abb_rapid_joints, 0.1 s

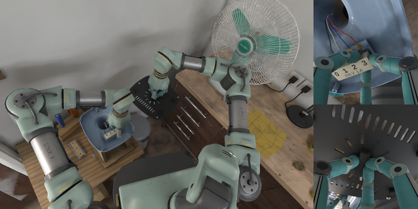R joints 104 25 -95 94 -112 108 12, 509 -95 348, 0 2 -100, -93 -37 0, 7, tips 0 -21 146, 8 4 145, -1 6 141. L joints 102 27 -104 119 -113 100 -8, 396 103 276, -4 9 -100, 37 -92 -10, 19, tips 0 14 143, 17 -9 145, -17 -9 145. Torso joints 379. Base. Camera 27 130 1066, 50 -25 -83, -26 -96 13
T_ROB_R: MoveAbsJ [103.7,25.5,-95.3,94.5,-111.9,107.7,12.1], vmax, fine, tool0;
T_ROB_R: g_MoveTo 7.5;
T_ROB_R: Set_thumb [0.0,-20.6,146.2];
T_ROB_R: Set_index [8.0,3.8,145.4];
T_ROB_R: Set_middle [-0.8,5.7,140.7];
T_ROB_L: MoveAbsJ [102.5,26.6,-103.7,119.4,-112.8,99.7,-8.4], vmax, fine, tool0;
T_ROB_L: g_MoveTo 19.2;
T_ROB_L: Set_thumb [0.0,14.4,142.8];
T_ROB_L: Set_index [16.8,-9.1,145.1];
T_ROB_L: Set_middle [-16.9,-9.3,144.6];
Set_torso [379.4];
Set_base [0.0,0.0,0.0];

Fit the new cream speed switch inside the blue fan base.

T_ROB_R: MoveAbsJ [103.8,25.5,-95.3,94.4,-111.9,107.8,12.0], vmax, fine, tool0;
T_ROB_R: g_MoveTo 16.5;
T_ROB_R: Set_thumb [0.0,1.5,135.0];
T_ROB_R: Set_index [-24.0,-13.1,114.4];
T_ROB_R: Set_middle [16.8,-9.8,123.0];
T_ROB_L: MoveAbsJ [102.2,26.6,-103.8,119.3,-113.0,99.6,-8.4], vmax, fine, tool0;
T_ROB_L: g_MoveTo 4.1;
T_ROB_L: Set_thumb [0.0,-2.9,132.7];
T_ROB_L: Set_index [-9.2,4.9,128.1];
T_ROB_L: Set_middle [8.1,4.7,128.6];
